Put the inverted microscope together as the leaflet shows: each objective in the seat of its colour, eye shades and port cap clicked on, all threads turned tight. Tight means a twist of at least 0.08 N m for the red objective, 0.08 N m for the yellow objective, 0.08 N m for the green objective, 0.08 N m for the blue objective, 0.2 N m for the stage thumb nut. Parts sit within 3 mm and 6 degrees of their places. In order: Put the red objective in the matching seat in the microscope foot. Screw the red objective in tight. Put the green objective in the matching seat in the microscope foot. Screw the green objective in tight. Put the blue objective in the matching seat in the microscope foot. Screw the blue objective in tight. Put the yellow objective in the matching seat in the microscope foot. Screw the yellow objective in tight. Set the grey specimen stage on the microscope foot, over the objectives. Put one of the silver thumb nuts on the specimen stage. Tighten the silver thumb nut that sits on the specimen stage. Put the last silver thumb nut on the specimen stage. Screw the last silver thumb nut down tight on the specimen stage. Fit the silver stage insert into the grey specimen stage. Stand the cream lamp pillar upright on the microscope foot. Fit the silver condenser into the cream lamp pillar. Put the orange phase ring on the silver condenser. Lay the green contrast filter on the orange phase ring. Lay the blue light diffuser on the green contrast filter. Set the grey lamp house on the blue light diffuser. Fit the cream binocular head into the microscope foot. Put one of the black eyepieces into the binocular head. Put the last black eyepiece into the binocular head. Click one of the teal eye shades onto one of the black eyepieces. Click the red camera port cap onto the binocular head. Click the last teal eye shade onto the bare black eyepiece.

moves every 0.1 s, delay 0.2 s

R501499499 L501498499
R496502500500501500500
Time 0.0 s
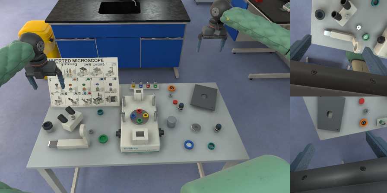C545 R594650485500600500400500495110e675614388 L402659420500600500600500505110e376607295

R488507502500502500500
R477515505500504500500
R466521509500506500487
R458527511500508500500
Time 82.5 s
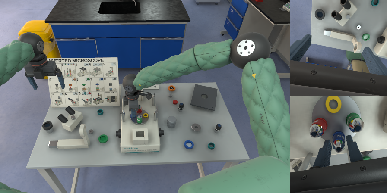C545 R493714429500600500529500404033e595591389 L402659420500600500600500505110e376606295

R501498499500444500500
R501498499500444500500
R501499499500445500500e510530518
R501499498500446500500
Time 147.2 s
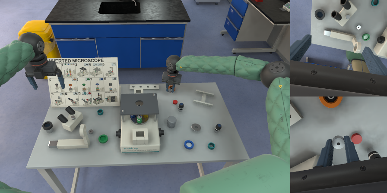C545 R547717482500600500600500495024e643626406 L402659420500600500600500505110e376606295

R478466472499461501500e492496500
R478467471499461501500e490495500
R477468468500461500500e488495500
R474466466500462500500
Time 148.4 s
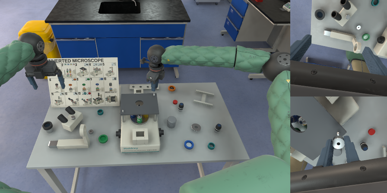C545 R522690454500600500546500589024e638617403 L402659420500600500600500505110e376606295

hold
hold
R501500499
R501502499
R501503499
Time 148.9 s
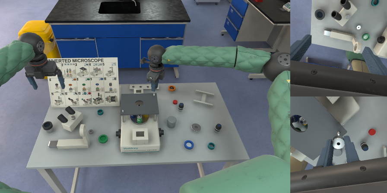C545 R522690454500600500546500589024e638617403 L402659420500600500600500505110e376606295

R501503499
R501503499
R501504499
R501504499
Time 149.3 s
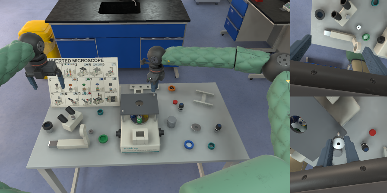C545 R522692454500600500546500589024e638618404 L402659420500600500600500505110e376606295

R502504499
R502503499
R501503499
R501503499
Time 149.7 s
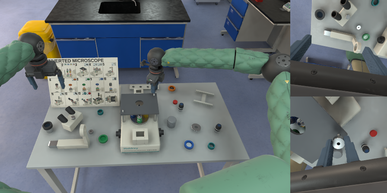C545 R523695454500600500546500589024e638619404 L402659420500600500600500505110e376606295

R501504499
R501504499
R501504498
R502503498
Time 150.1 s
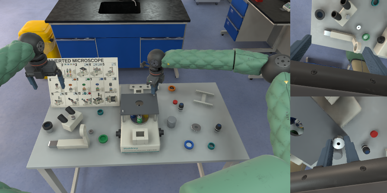C545 R522697454500600500546500589024e638620404 L402659420500600500600500505110e376606295

R502503499
R501504499
R501504499
R501503499
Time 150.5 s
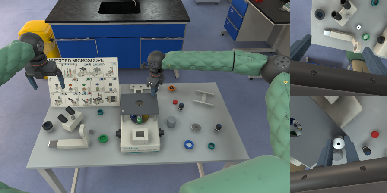C545 R523699454500600500546500589024e638621405 L402659420500600500600500505110e376606295

hold
hold
R501499499500513500500e489498501
R501499499500528500500
